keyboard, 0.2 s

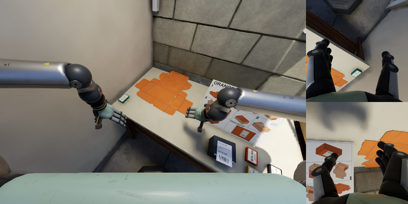R 280 566 330, 8 90 44, -95 -7 31, 100, tips 0 -60 145, 23 58 147, 0 58 147, -23 58 147. L -232 512 264, 1 100 -1, -100 1 -2, 126, tips 0 76 145, 23 -74 147, 0 -74 147, -23 -74 147. Base. Head 0 52. Camera 1495, 0 79 62, 100 0 0

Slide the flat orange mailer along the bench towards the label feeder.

R> a31 f5 w47 i3 q1 l1
